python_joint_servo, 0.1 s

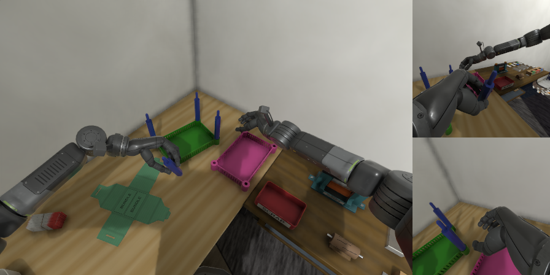R joints 60 25 -82 63 -143 16 -84, 656 -45 135, 21 74 -64, 97 -25 3, 37, tips 15 20 124, 21 72 126, 4 73 125, -13 73 121, -28 75 109. L joints 15 50 -23 103 111 -57 -24, 381 157 202, -27 -66 -70, -72 62 -31, 17, tips 15 -30 124, 21 -62 125, 4 -62 125, -12 -57 122, -28 -59 109. Torso joints 379. Base. Head 8 48. Camera 71 12 694, 66 9 -74, 14 -99 0
right.servo_j([1.055, 0.437, -1.431, 1.108, -2.491, 0.276, -1.458])
right.gripper.move(0.037)
right.move_thumb(0.015, 0.020, 0.124)
right.move_index(0.021, 0.072, 0.126)
right.move_middle(0.004, 0.073, 0.125)
right.move_ring(-0.013, 0.073, 0.121)
right.move_little(-0.028, 0.075, 0.109)
left.servo_j([0.270, 0.876, -0.405, 1.802, 1.944, -0.997, -0.414])
left.gripper.move(0.017)
left.move_thumb(0.015, -0.030, 0.124)
left.move_index(0.021, -0.062, 0.125)
left.move_middle(0.004, -0.062, 0.125)
left.move_ring(-0.012, -0.057, 0.122)
left.move_little(-0.028, -0.059, 0.109)
torso.move(0.379)
base.move(0.000, 0.000, 0.000)
head.move(0.139, 0.837)

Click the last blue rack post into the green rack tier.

right.servo_j([1.021, 0.511, -1.362, 1.172, -2.565, 0.304, -1.436])
right.gripper.move(0.038)
right.move_thumb(0.016, 0.020, 0.124)
right.move_index(0.021, 0.073, 0.126)
left.servo_j([0.341, 0.850, -0.438, 1.670, 1.906, -0.986, -0.306])
left.gripper.move(0.002)
left.move_thumb(0.016, -0.046, 0.119)
left.move_index(0.020, -0.053, 0.123)
left.move_middle(0.004, -0.056, 0.123)
left.move_ring(-0.012, -0.058, 0.122)
